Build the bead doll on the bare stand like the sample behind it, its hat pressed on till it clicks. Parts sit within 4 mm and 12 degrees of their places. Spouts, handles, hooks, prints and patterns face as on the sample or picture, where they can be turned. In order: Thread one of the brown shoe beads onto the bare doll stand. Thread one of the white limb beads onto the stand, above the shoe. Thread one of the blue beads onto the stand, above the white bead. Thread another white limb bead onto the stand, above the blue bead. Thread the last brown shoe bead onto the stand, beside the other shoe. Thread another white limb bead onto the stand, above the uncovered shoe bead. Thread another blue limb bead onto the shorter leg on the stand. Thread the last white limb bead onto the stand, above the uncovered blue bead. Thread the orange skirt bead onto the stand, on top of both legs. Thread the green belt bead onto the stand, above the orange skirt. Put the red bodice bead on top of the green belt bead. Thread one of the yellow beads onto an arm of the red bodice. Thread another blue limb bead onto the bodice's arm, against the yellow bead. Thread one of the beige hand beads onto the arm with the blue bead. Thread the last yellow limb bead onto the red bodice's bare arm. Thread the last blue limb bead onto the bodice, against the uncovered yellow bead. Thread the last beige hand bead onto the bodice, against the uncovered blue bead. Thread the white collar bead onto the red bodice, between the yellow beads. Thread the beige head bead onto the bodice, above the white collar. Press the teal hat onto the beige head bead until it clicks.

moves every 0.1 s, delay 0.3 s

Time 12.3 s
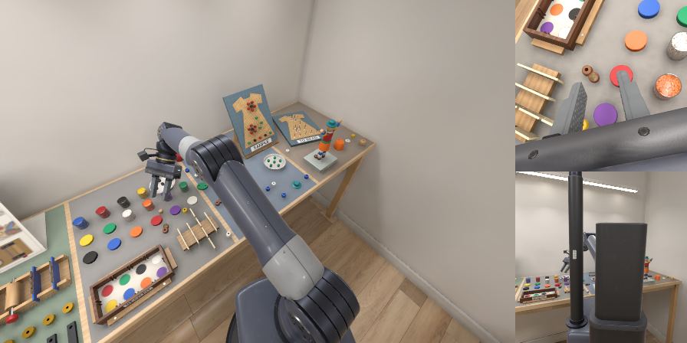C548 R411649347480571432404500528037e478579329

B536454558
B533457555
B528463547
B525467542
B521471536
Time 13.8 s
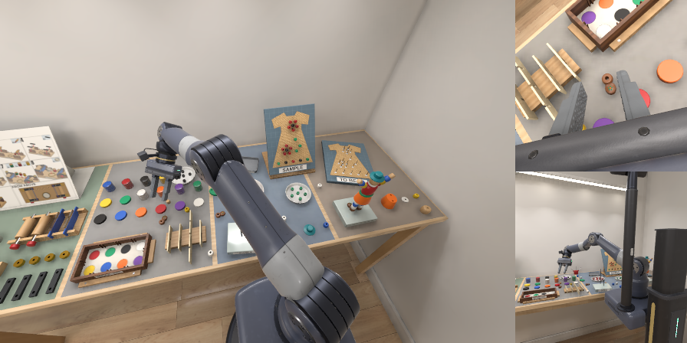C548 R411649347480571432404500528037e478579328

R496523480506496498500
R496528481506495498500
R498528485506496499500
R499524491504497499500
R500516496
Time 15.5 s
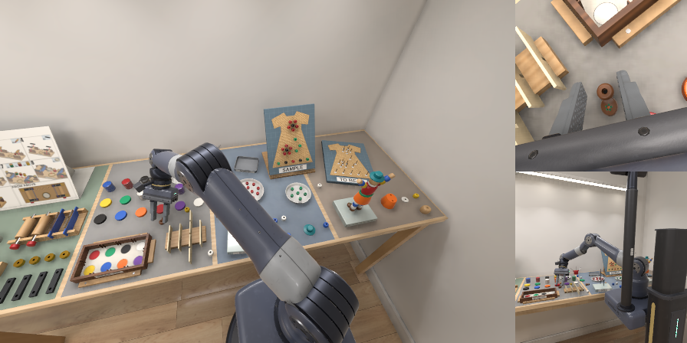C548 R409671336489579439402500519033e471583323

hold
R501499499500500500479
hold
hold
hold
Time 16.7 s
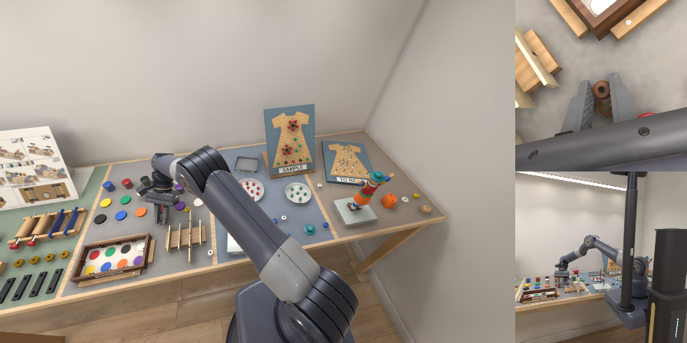C548 R409672336489579440402500519020e471582323

R516479495512481511500
R517483495513478512500
R517485496513478511500
R518487496513478510500
R519487495513477510500
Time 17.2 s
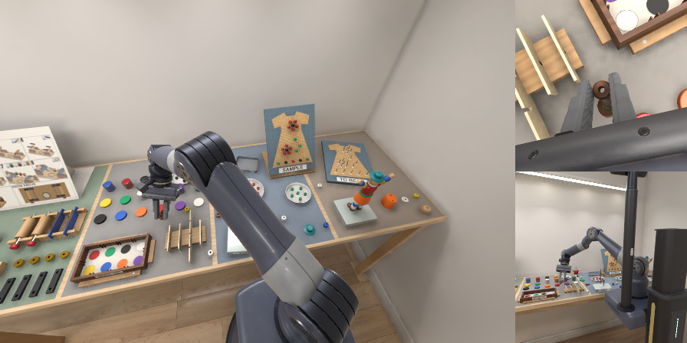C548 R415661335489586450402483493020e478565316

R519488495513476509500
R519488495513476507500
R519488495513476507500
R520489495513476506500
R520490496513475505500
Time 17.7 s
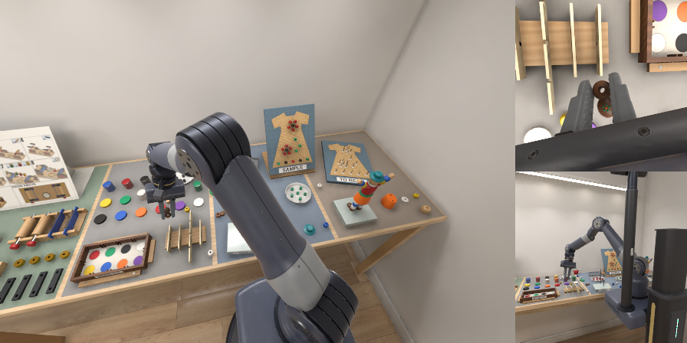C548 R424654333490594467420473447020e486551306

R520490496512475504500
R520489495512475503500
R520490495512475502500
R520490495512475501500
R521490495513475500500
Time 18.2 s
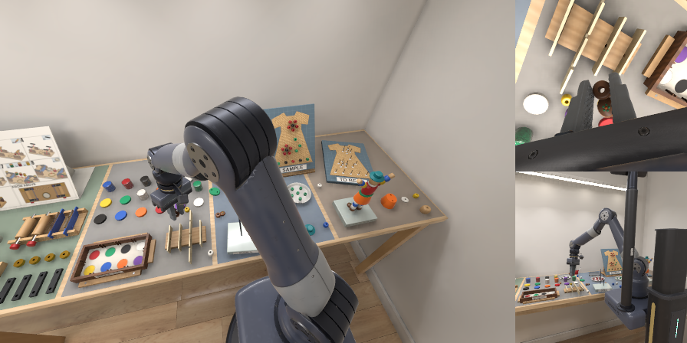C548 R434649331490598485457483412020e496540296

R521490495513475499500
R520491496512475498500
R521491496512475497500
R521491495512475496500
R521491495512475495500
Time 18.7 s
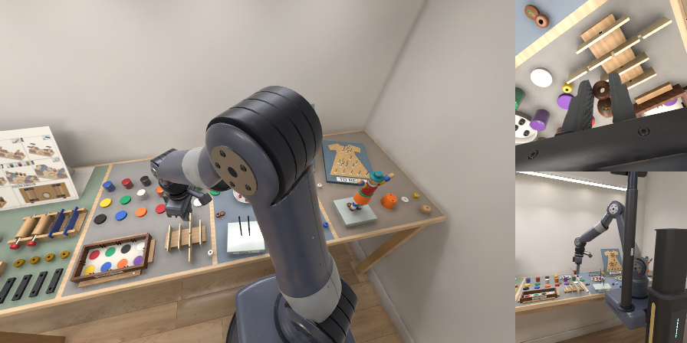C548 R445644329492600505503505400020e507533286

R520491496511476494500
R521491496511476493500
R521491495511476493500
R521491495512476492500
R521491495512476490500
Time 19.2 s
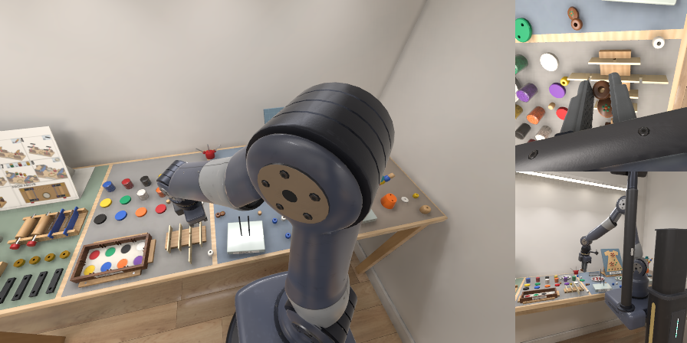C548 R456639327493597524550524417020e518528277

R521491496511477489500
R521491496511478489500
R521491495511478488500
R521492495511478487500
R522492495511478486500
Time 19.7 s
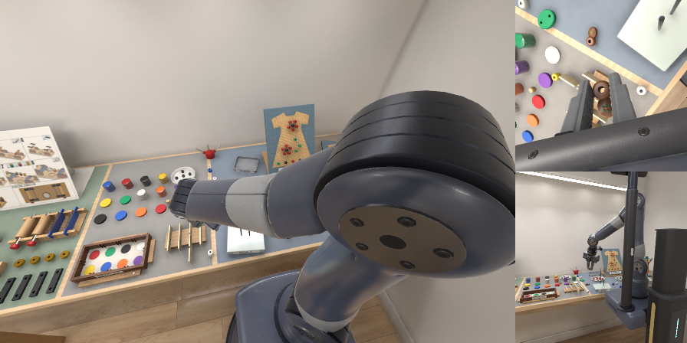C548 R467634325495591542585526454020e530527268

R523492495511479486500
R524493494509483487500
R524496493507487489500
R519501495504492494500
R512505497501497497500
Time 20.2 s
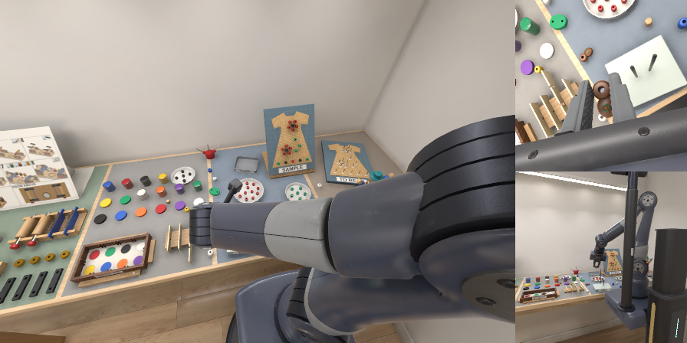C548 R479629322495581558600508497020e544527263

R506504498500500499500
hold
hold
hold
hold
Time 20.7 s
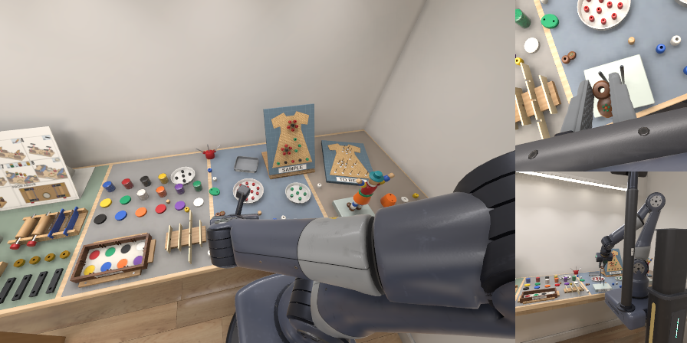C548 R486630320496578562600500507020e549528261

R500500501
R499501501
hold
R500500501
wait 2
R500503509500499500500
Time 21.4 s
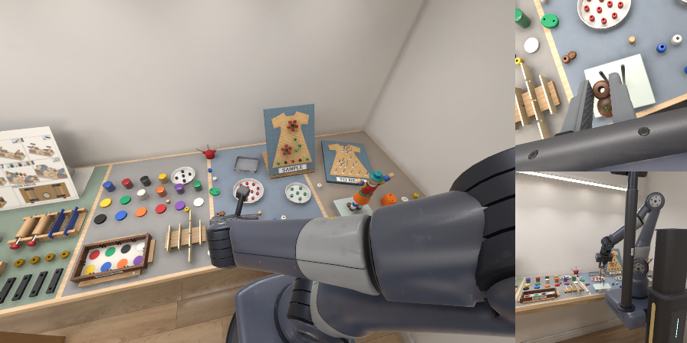C548 R486630320496578562600500507020e548528261

R500505517
R500505516500499501500
R500503509
R500503504
R500504501
R500506500
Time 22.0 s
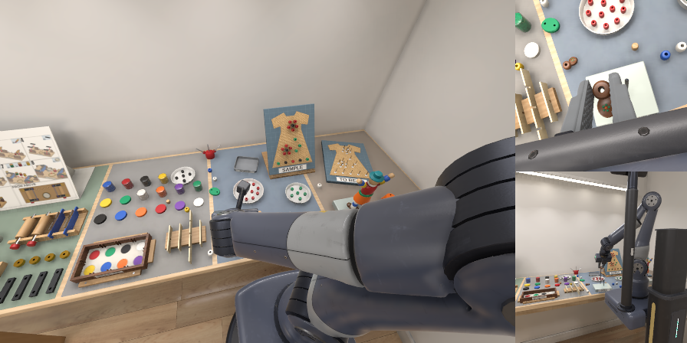C548 R485632326494578562600501508020e543527262

R500509500
R501513500
R501516500
R500519501
R500521501
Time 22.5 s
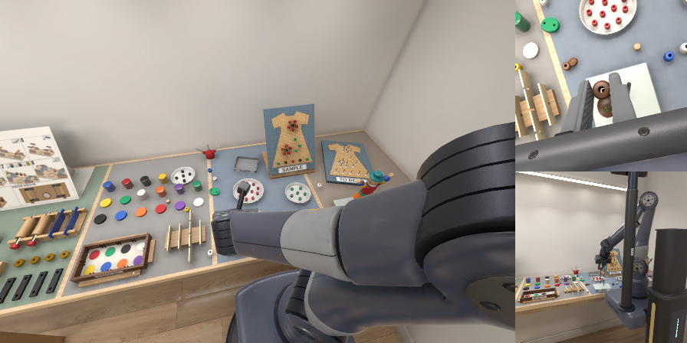C548 R485636327494578562600501508020e538527264

R501522500
R501522500
R500522500
R500522500
R501522500
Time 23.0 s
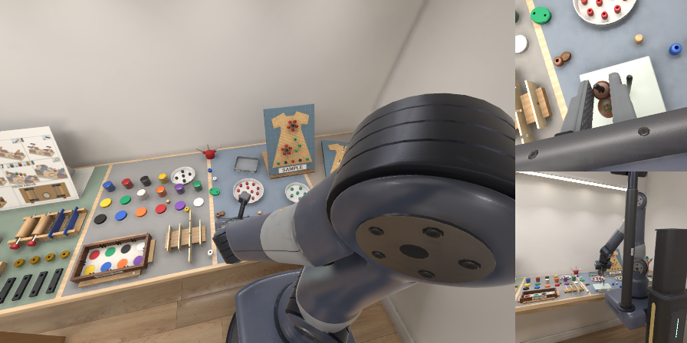C548 R485647327494578562600501508020e523527272

R501522500
R500523499500500500500
R500521499
R500517500
R500513501500500500510
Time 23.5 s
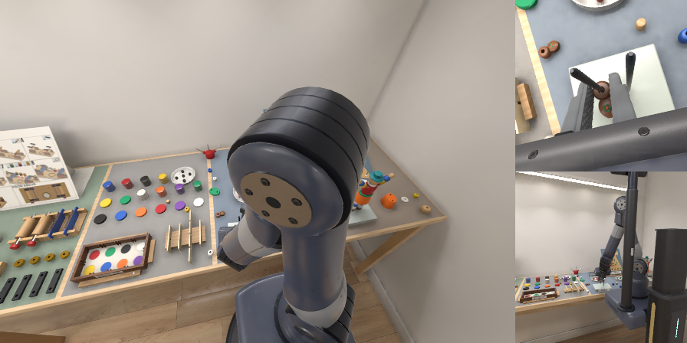C548 R485660327494578562600501509020e504532282

R501507500500500500506
R501502500
hold
hold
hold
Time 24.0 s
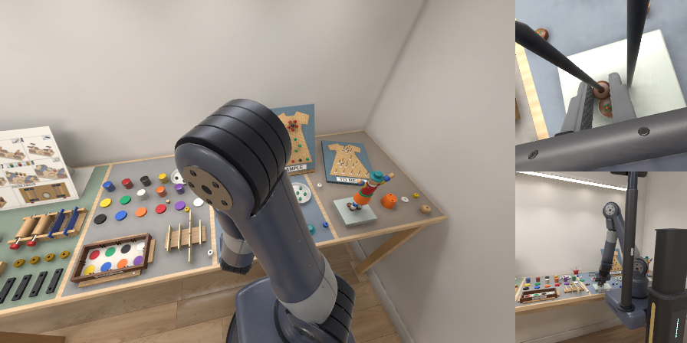C548 R485667327494578562600500509020e496537287

hold
hold
R501494498
R501487495
R501478492
R500472489500500500510
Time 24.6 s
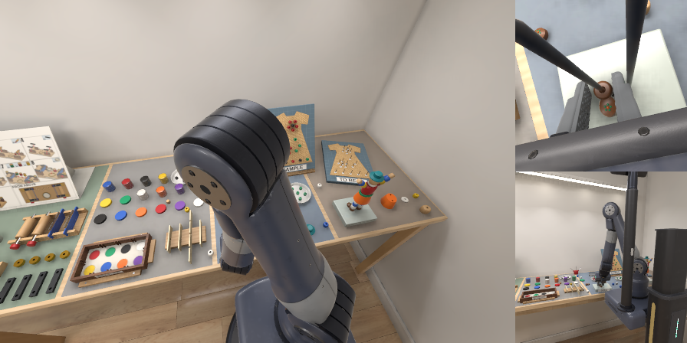C548 R485666326494578562600500509026e497536286

R497466481499501500500
R493462475499503500500
R482462481498503501500
R469465494497503500500
R462480515497504500500
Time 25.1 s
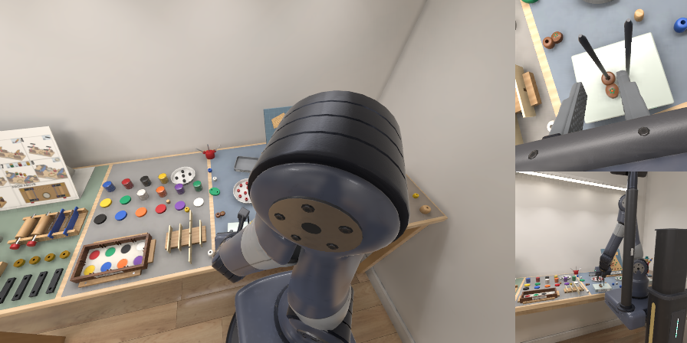C548 R483650318495578562600501507036e521527271

R461500535498504500500
R464511548498504500500
R468515552499504500500
R474516554499504500500
R479516555499504501500
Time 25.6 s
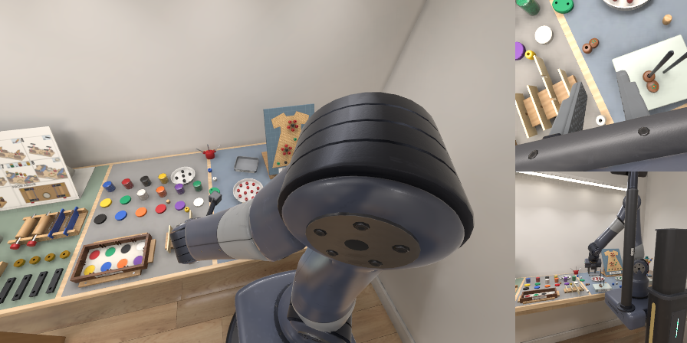C548 R464643328500581558600501500036e514529275

R484516557499504501500
R489516560499504500500
R493516561499504500500
R497516561499504501500
R499517559499503501500
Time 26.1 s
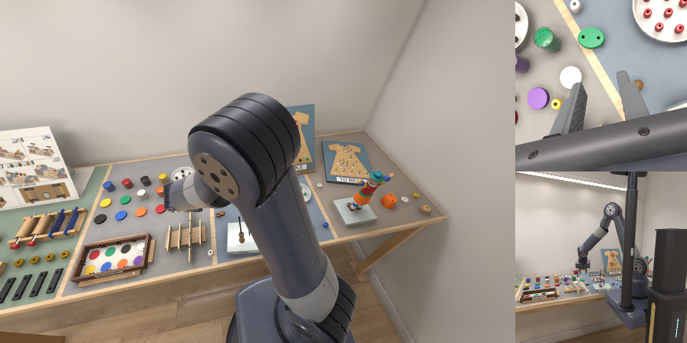C548 R452652358504583556600500492036e496539294

R500517554499503500500
R501518545500503500500
R501518533
R501515520
R501513510
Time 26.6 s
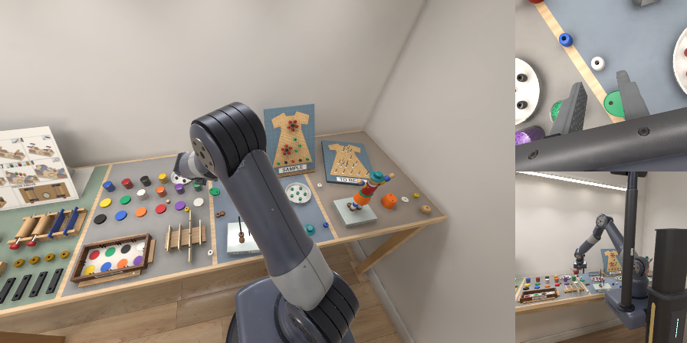C548 R450662388508585553599500485036e489553313

R501508504500500500500
hold
hold
hold
hold
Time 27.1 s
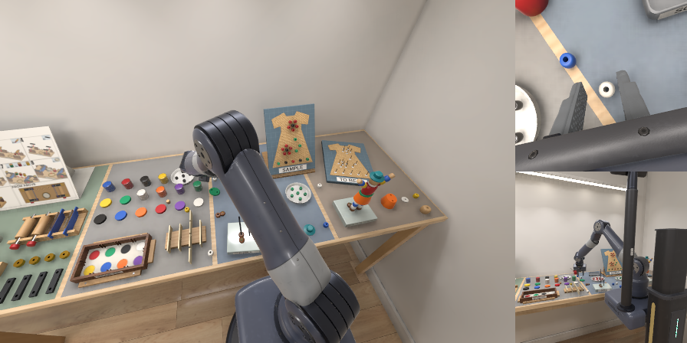C548 R450668394508585553599500485036e487558318

hold
R502498498
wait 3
R501506500
R501512500500501500496
R501515500
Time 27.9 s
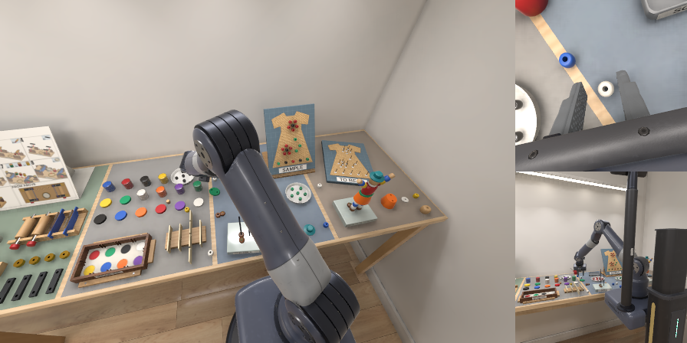C548 R450667394508585553599500485036e487558318

R501513499
R501507499
R501502499
hold
R501499500500500500478
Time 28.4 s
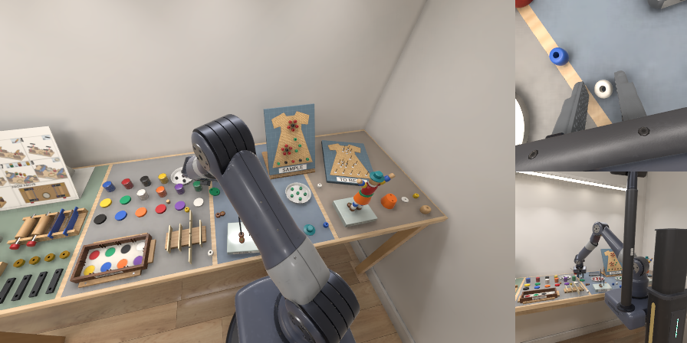C548 R450674394508585553599500484032e485562320

hold
hold
hold
hold
hold
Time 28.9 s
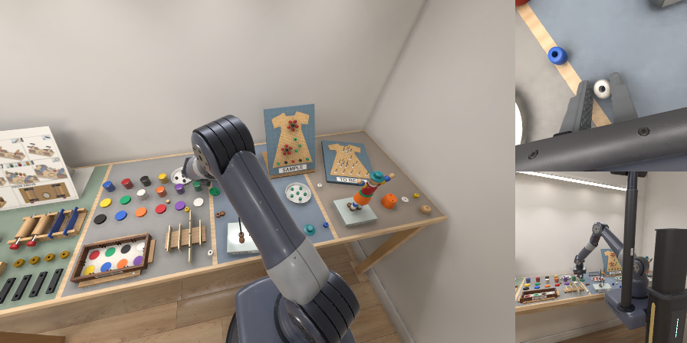C548 R450674394509585553599500484018e485562320

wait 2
R501493499
R502486498
R503479495
R505474491500502500500
R511468481500505500500
R516465471499507500500
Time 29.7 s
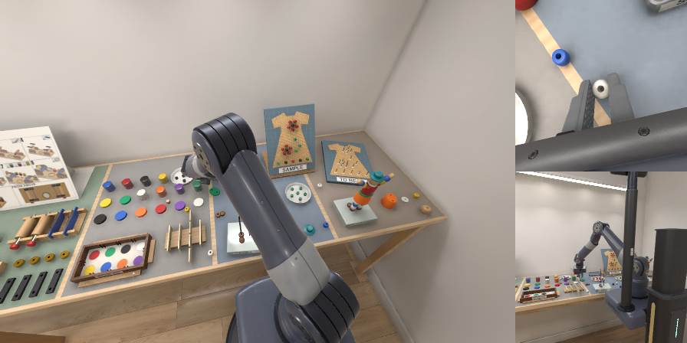C548 R450669393509585553599500484018e487559318

R520465461499509500500
R523467455499511500500
R525470453499511500500
R525473451499511500500
R526475449500511500500
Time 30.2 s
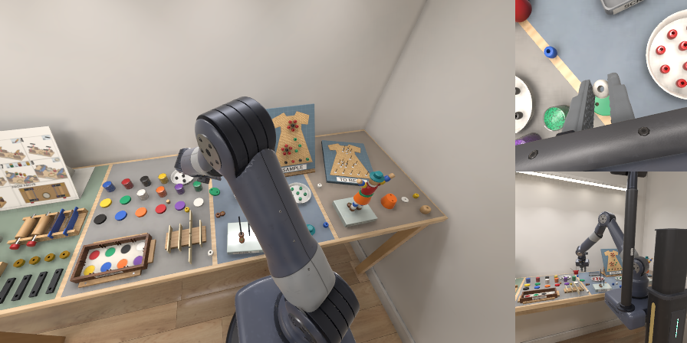C548 R459651377515585551595500470018e496543304

R526476449500511499500
R526477449500511499500
R526479450500511499500
R525482451500510499500
R523484455500509499500
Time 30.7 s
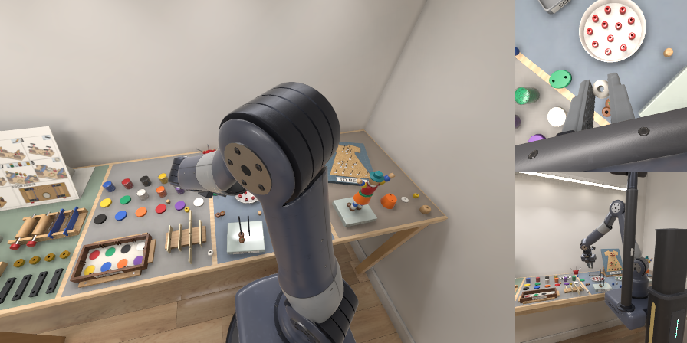C548 R473637350525585547588501452018e510531284

R519489463500507500500
R515495471500505500500
R510501481
R506505489
R503505496
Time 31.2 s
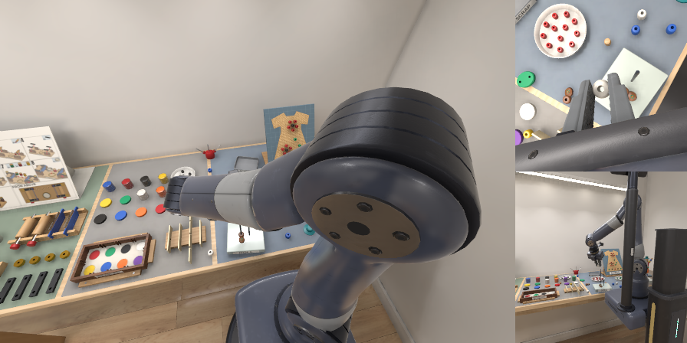C548 R484630328532584544580501440018e524527272

hold
hold
hold
hold
hold
R500500501
